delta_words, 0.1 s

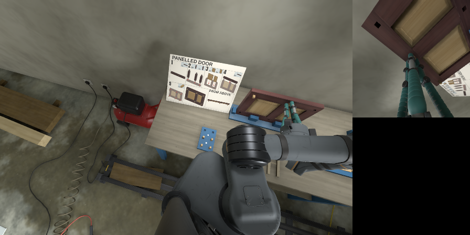R 562 664 359, 28 16 95, -6 99 -15, 12. Base. Camera 1720, 0 91 41, 100 0 0

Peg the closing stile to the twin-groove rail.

R right 1 away 4 tipaway 0 close 12 B500500500
